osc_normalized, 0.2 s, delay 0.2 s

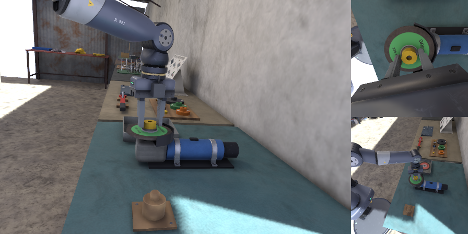R 524 351 117, 1 0 -100, 91 41 1, 43. Camera 532 -298 320, 9 96 -27, 99 -6 10

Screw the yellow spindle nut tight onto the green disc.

[0.000, 0.000, 0.000, 0.000, -0.012, 0.649, 0.21]
